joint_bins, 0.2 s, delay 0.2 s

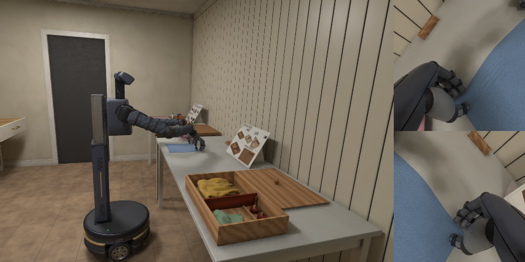R joints 66 15 -73 61 44 -57 36, 699 -55 15, -2 -1 -100, 97 23 -2, 18, tips 15 30 124, 21 64 125, 4 62 125, -12 62 122, -28 64 109. L joints 57 24 -51 59 52 -56 1, 715 181 15, 0 0 -100, -92 39 0, 17, tips 15 -31 125, 21 -63 125, 4 -62 125, -13 -61 122, -28 -64 109. Torso joints 663. Base. Camera -46 -1911 605, 35 91 -21, 93 -35 4

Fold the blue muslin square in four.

128 129 128 130 128 127 129 17 128 129 128 128 127 128 128 126 128 128 126 128 128 126 128 127 130 128 131 128 127 129 5 128 125 128 128 130 128 128 130 128 128 131 127 128 130 128 128 128 128 128
